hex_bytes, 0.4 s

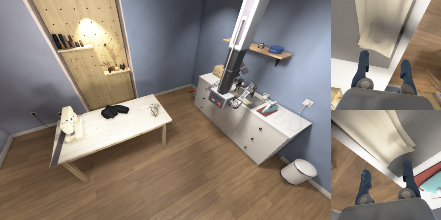R 1304 1180 1589, 0 100 0, 100 0 -5, 72. L 1200 1180 1794, 0 100 0, -89 0 -45, 72. Base. Camera 1303, 0 68 74, 100 0 0

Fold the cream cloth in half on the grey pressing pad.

80080080080080080000F8008008008008008000198027FD942
